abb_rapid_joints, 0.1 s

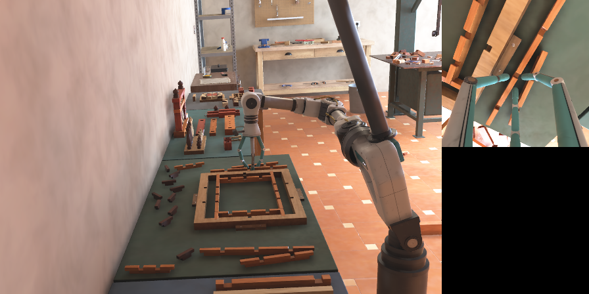R joints 90 94 -60 96 -85 100 -88, 477 -531 18, 2 4 -100, 2 -100 -4, 32, tips 0 -23 199, 19 12 199, -20 11 200. Torso joints 125. Base. Camera 549 1380 710, 3 -96 -29, -100 -1 -6
MoveAbsJ [89.7,94.2,-59.7,96.4,-85.5,99.5,-88.3], vmax, fine, tool0;
g_MoveTo 32.2;
Set_thumb [0.0,-22.6,199.3];
Set_index [19.2,11.6,199.3];
Set_middle [-19.6,11.0,199.6];
Set_torso [125.0];
Set_base [0.0,0.0,0.0];

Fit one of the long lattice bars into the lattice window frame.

MoveAbsJ [89.6,93.9,-59.5,96.7,-86.5,100.0,-88.5], vmax, fine, tool0;
g_MoveTo 31.8;
Set_thumb [0.0,-22.9,199.4];
Set_index [18.8,11.2,198.8];
Set_middle [-19.3,11.2,199.4];
